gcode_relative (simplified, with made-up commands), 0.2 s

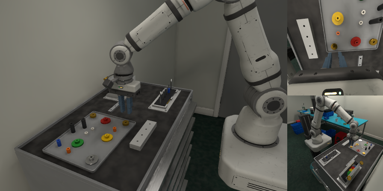R 533 163 66, 0 -1 -100, 100 -3 0, 20. Base. Camera 207 726 457, 36 -81 -46, -92 -40 -2

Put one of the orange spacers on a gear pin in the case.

G91 G1 X10.4 Y37.4 Z-12.7
